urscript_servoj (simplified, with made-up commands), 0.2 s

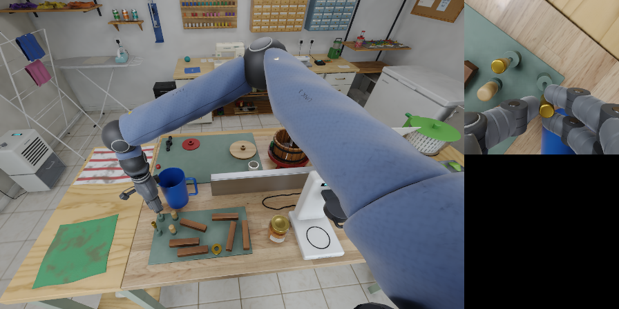R joints 96 -3 -111 99 -68 1 161, 610 223 126, 1 0 -100, 86 51 1, 2, tips 0 -13 177, 15 12 178, -15 11 178. Torso joints 903. Base. Head -9 43. Camera 141 -14 814, 72 -11 -69, -15 -99 0
servoj([1.6725, -0.0457, -1.9351, 1.7288, -1.1938, 0.0257, 2.8024])
rq_move(252)
set_thumb([0.000, -0.013, 0.177])
set_index([0.015, 0.012, 0.178])
set_middle([-0.015, 0.011, 0.178])
set_torso([0.903])
set_base([0.000, 0.000, 0.0000])
set_head([-0.1511, 0.7524])

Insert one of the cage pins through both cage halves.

servoj([1.7070, -0.0392, -1.9080, 1.7457, -1.2138, 0.0606, 2.8128])
rq_move(255)
set_thumb([0.000, -0.009, 0.175])
set_index([0.015, 0.008, 0.177])
set_middle([-0.015, 0.008, 0.177])
set_base([0.000, 0.000, 0.0002])
